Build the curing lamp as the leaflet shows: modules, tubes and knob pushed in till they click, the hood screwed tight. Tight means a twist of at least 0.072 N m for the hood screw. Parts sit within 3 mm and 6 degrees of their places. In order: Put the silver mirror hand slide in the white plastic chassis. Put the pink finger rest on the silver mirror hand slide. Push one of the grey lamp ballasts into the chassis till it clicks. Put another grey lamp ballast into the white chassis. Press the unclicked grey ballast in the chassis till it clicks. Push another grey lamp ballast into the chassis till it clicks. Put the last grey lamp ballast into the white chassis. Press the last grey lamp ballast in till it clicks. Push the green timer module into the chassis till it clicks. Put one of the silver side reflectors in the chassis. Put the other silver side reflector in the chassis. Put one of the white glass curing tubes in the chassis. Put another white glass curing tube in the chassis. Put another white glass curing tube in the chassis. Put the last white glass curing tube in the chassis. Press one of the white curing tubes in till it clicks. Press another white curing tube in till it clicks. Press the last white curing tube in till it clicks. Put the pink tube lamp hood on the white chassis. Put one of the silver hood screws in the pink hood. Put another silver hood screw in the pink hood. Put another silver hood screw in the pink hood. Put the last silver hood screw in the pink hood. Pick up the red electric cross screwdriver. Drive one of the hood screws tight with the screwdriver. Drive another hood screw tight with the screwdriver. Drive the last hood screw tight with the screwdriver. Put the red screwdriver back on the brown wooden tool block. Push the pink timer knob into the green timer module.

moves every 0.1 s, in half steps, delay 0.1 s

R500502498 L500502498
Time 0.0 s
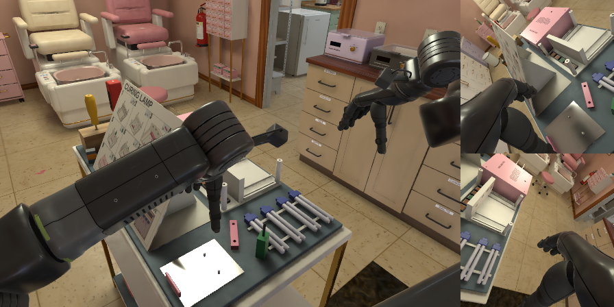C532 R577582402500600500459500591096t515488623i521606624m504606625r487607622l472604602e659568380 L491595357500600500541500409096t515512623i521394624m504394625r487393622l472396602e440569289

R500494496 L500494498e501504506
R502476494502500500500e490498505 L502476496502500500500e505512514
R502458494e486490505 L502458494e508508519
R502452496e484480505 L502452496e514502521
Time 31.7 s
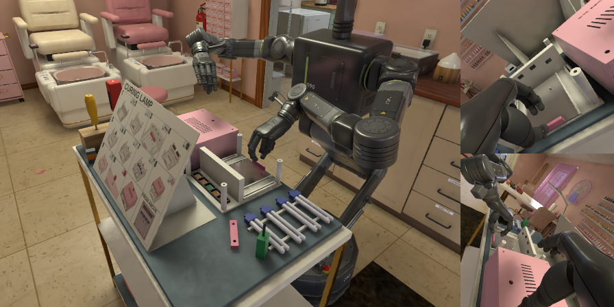C532 R486595508510591459521458412096t515488623i521606624m504606625r487607622l472604602e501585616 L526627454480597486578524558022t515472624i523435625m506435625r490459566l478461560e586585402

L502430500e492438495
L502442500e496432496
L502462500e498446500
L502482498e500472500
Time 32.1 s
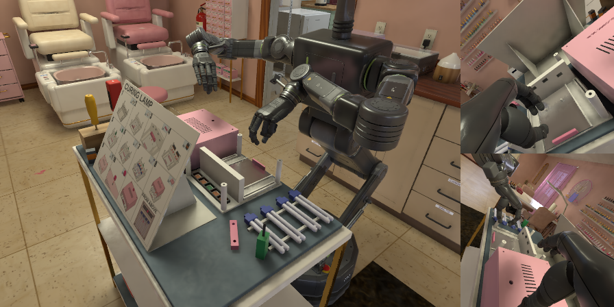C532 R486595508510591459521458412096t515488623i521606624m504606625r487607622l472604602e501585616 L526613454480597486578524558022t515472624i523435625m506435625r490459566l478461560e585573401

hold
hold
hold
L502498500t500501500i500498501
Lt500510502i499488503m499508494
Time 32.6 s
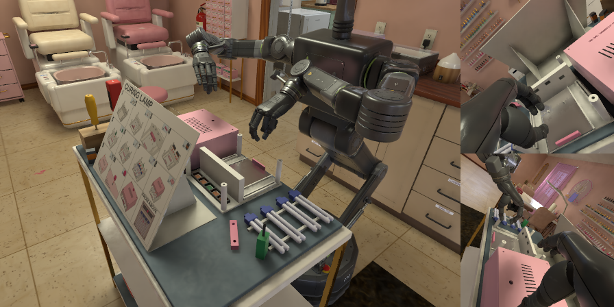C532 R486595508510591459521458412096t515488623i521606624m504606625r487607622l472604602e501585616 L526611454480597486578524558022t515472624i523435625m506435625r490459566l478461560e585569401

Lt500524502i497474502m499520476
Lt501533499i495468498m500521459
Lt501530497i495474496m501511464
Li495486496m501500477
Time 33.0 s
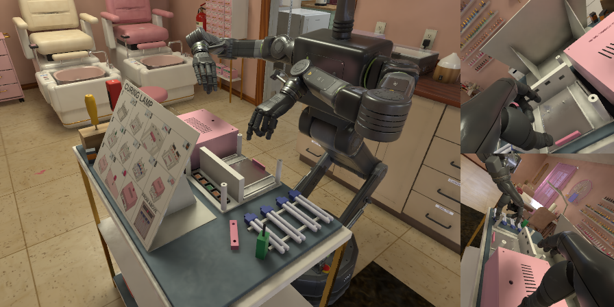C532 R486595508510591459521458412096t515488623i521606624m504606625r487607622l472604602e501584616 L526611454480597486578524558055t515500626i519404626m506457590r490459566l478461560e585569401

Lt500508498m500499490
Lm500500495
hold
hold
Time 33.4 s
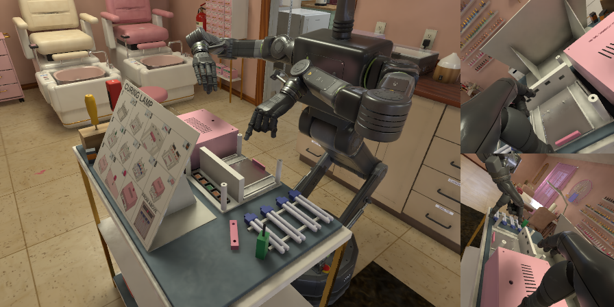C532 R486595508510591459521458412096t515488623i521606624m504606625r487607622l472604602e501584616 L526611454480597486578524558070t515512623i516399625m506456575r490459566l478461560e585569401

hold
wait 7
L494498473494522499500t500497501i500498499
L486498447486544501500
L484498430482554500500
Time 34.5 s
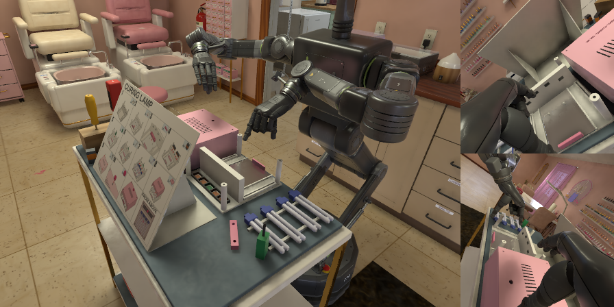C532 R486595508510591459520458412096t515488623i521606624m504606625r487607622l472604602e501584616 L525611451480597485583525549068t515511623i515400626m506457574r490459566l478461560e588569400

L484500428482558500500
L482500428482560500500e617494470
L480498428480560502500e606490479
L480498426480560502500e591486488
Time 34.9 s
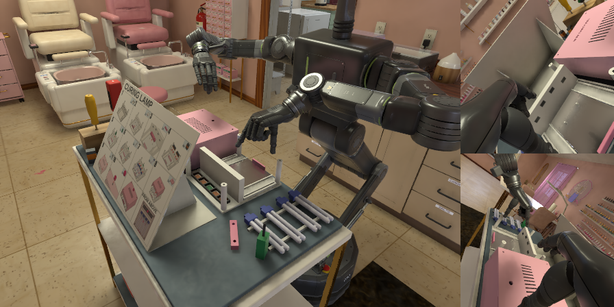C532 R486595508510591459521458412096t515488623i521606624m504606625r487607622l472604602e501585616 L521611436473595482595529508066t515509624i516401626m506457574r490459566l478461560e611568391

L482500428482560502500e569482496
L485498435484554503500e548468500
L487498443486546503500e524458504
L486496449488540501500e508458505
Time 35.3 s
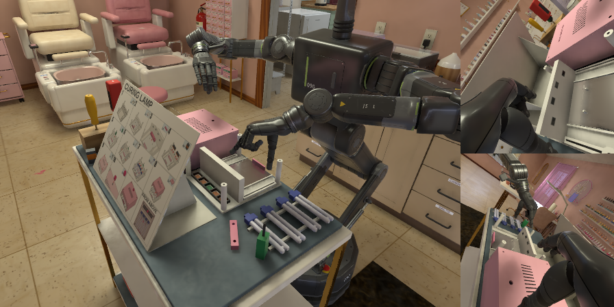C532 R486595508510591459521458412096t515488623i521606624m504606625r487607622l472604602e501584616 L517611423465592482590528467066t515509624i516401626m506457574r490459566l478461560e625564390

L486498451488536501500e502478502
L488496453488534503500e500514498
L490496457488534501500e499544494
L488500453486540501500e484562495
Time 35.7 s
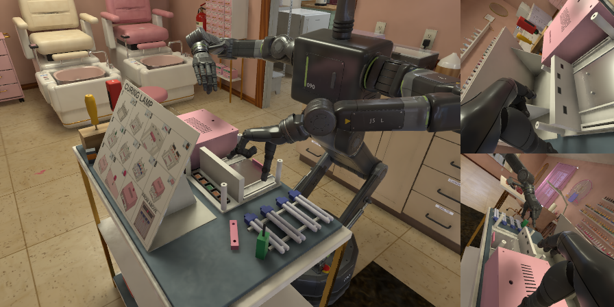C532 R486595508510591459520458412096t515488623i521606624m504606625r487607622l472604602e501585616 L513611412459590484577524441066t515509624i516401626m506457574r490459566l478461560e626562390

L485500443484548501500e472564498
L483500434482554500500
L482500430480558500500
L480498430480558502500
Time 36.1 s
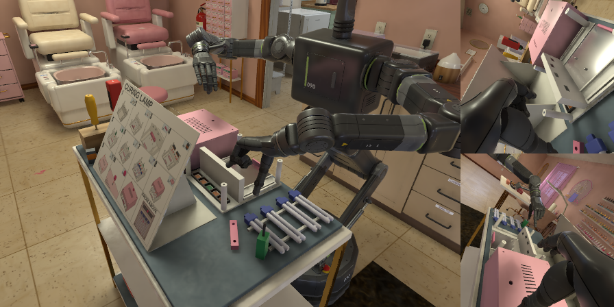C532 R486595508510591459521458412096t515488623i521606624m504606625r487607622l472604602e501584616 L510611400455589488555517418066t515509624i516401626m506457574r490459566l478461560e621571390

L480502430480558502500
L482512432482554500500
L483530442484546501500
L488548453484538501500
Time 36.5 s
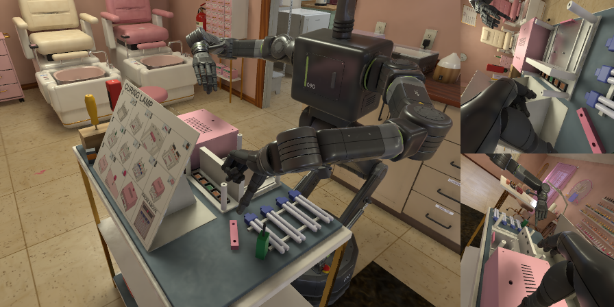C532 R486595508510591459521458412096t515488623i521606624m504606625r487607622l472604602e501584616 L505613387450587496518506402066t515509624i516401626m506457574r490459566l478461560e602575394

L494554471488524499500
L499550486
L502532496
hold
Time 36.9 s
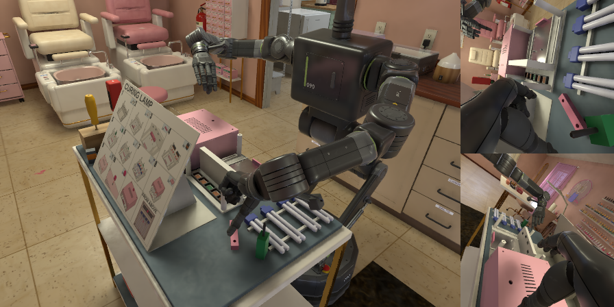C532 R486595508510591459521458412096t515488623i521606624m504606625r487607622l472604602e501584617 L503623382450587499504501400066t515509624i516401626m506457574r490459566l478461560e588578400

hold
hold
hold
L508518501
L514540503e515516491
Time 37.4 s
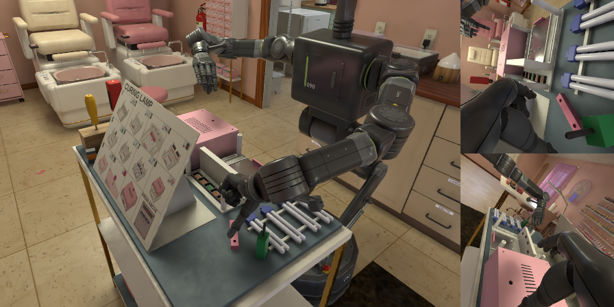C532 R486595508510591459521458412096t515488623i521606624m504606625r487607622l472604602e501584616 L503624382450587498504500400066t515509624i516401626m506457574r490459566l478461560e588578400

L516556503
L514554501
L510548503
L506536502
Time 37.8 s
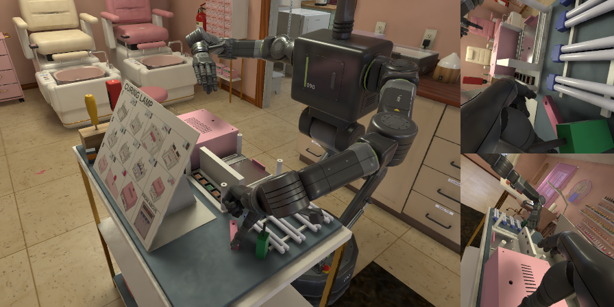C532 R486595508510591459521458412096t515488623i521606624m504606625r487607622l472604602e501584616 L506635382450587498504500400066t515509624i516401626m506457574r490459566l478461560e591584399

L502520500
hold
L502498500
hold
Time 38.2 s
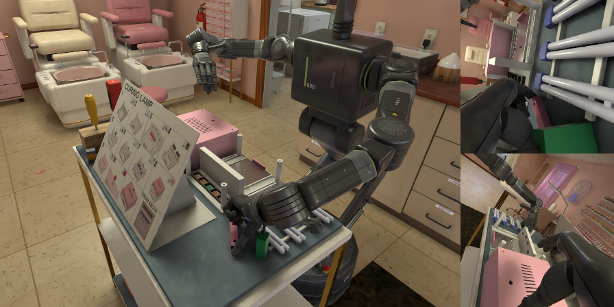C532 R486595508510591459521458412096t515488623i521606624m504606625r487607622l472604602e501584616 L506639383450587498504500400066t515509624i516401626m506457574r490459566l478461560e591586400

Li500495498
Li499494498
Li499493498
L504496500i500496499
Li501500500
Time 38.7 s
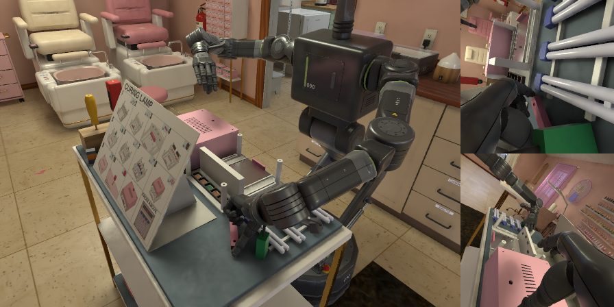C532 R486595508510591459521458412096t515488623i521606624m504606625r487607622l472604602e501584616 L506639383450587498504500400069t515509624i515396624m506457574r490459566l478461560e591586399

L502496500i500502501
hold
hold
hold
Lt500494501i500506501
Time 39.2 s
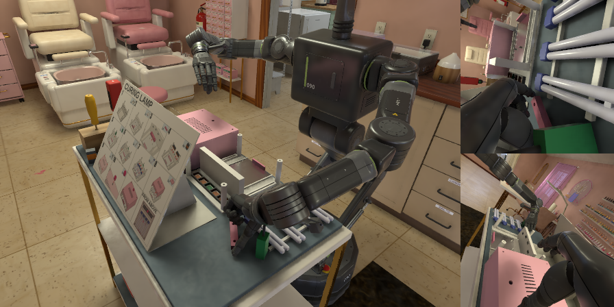C532 R486595508510591459521458412096t515488623i521606624m504606625r487607622l472604602e501584616 L506639383450587498504500400068t515509624i515397625m506457574r490459566l478461560e591585399

hold
Lt499495500i500506500
Lt499497500i500504500
Lt500497500i500504500
Lt500498500i500502500
Lt500491501i500509501m500500498r500500499l501500499
Lt500484501i500515501m500500497r500500497l501500497
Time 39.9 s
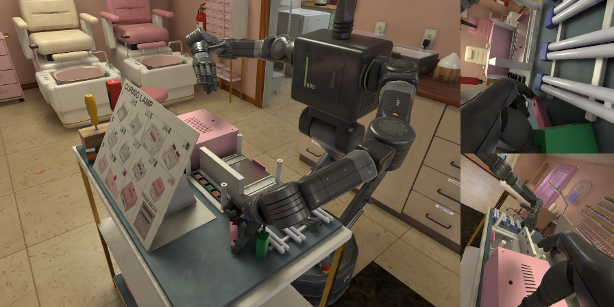C532 R486595508510591459521458412096t515488623i521606624m504606625r487607622l472604602e501584616 L506639383450587498504500400056t515503624i515406625m506457574r490459566l478461560e591585399

Lt501482501i501517501m500500497
Lt501481501i501518501m500500497r500500497l501500497
Lm500500497r500500497
Lm500500497l500500498
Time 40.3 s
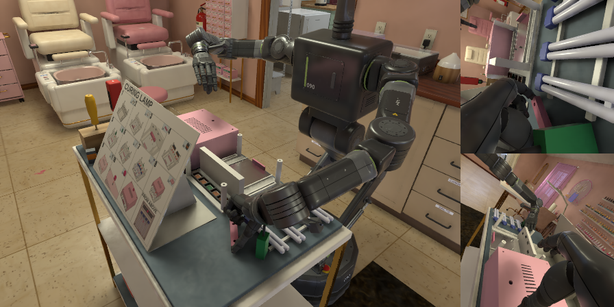C532 R486595508510591459521458412096t515488623i521606624m504606625r487607622l472604602e501584616 L506639383450587498504500400054t515501625i515407626m506457571r490459562l479461556e591585399

Lm500500497r500500497l500500498
hold
L502482500m500500497r500499497l500499498
L502452500
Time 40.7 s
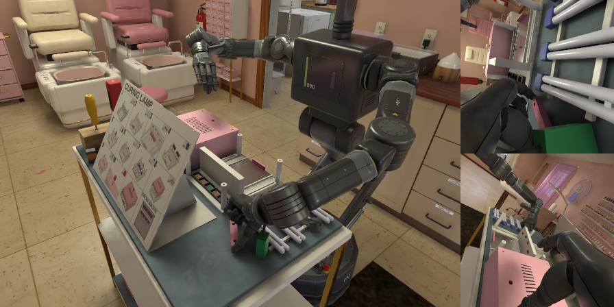C532 R486595508510591459521458412096t515488623i521606624m504606625r487607622l472604602e501584616 L506639383450587498504500400054t515501625i515407626m506457567r490460559l479461554e591585399

L502418500m500500497l500499498
L504398502m500499498r500499499e511448489
L507396515500496500500e529448484
L513404541500490500500e552458474
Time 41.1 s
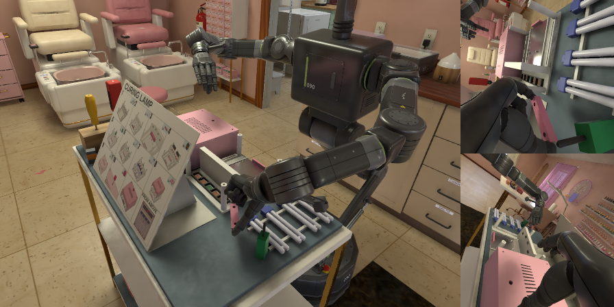C532 R486595508510591459521458412096t515488623i521606624m504606625r487607622l472604602e501584616 L506622383450587498504500400054t515501625i515407626m506456563r490458557l478459552e593579397

L520430570500484500500m500499499r499499499l500499499e575474470
L524464592500478500500e584486475
L527488605502474500500e580490481
L529496611502474502500e567490488
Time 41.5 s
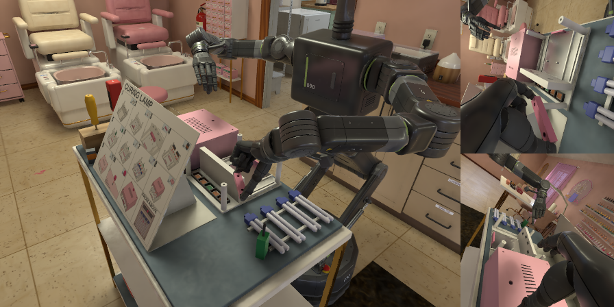C532 R486595508510591459521458412096t515488623i521606624m504606625r487607622l472604602e501584616 L510611398451587490517499402055t515501625i515407626m506455562r490457556l478458551e607572392

L526500615502472502500e551486492
L520498616502472502500e530476497
L510512613502470500500
L495532604502468500500
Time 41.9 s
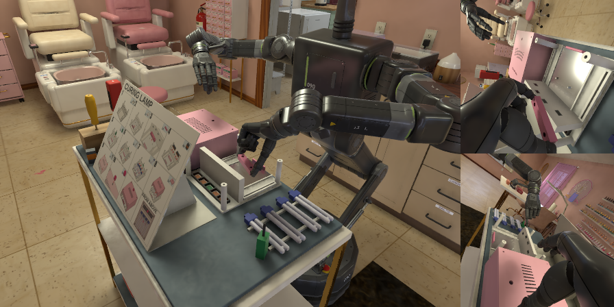C532 R486595508510591459521458412096t515488623i521606624m504606625r487607622l472604602e501585616 L514611421453586481537499407055t515501625i515407626m506455562r490457556l478458551e618569390

L482552591502468500500
L475564576502472500500
L477564556502478502500
L485556533500486502500
